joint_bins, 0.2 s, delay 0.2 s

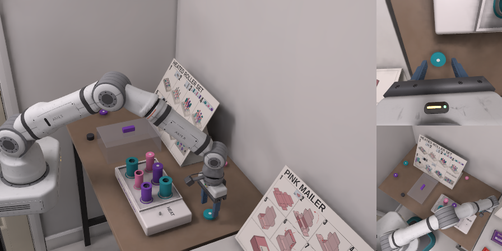R joints 21 52 73 0 55 -39, 681 -234 45, 0 1 -100, -30 95 1, 61. Torso joints 524. Base. Camera 349 -1252 1085, 19 81 -56, 98 -19 5

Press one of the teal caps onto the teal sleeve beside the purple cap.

128 128 128 128 128 128 142 128 128 128 128
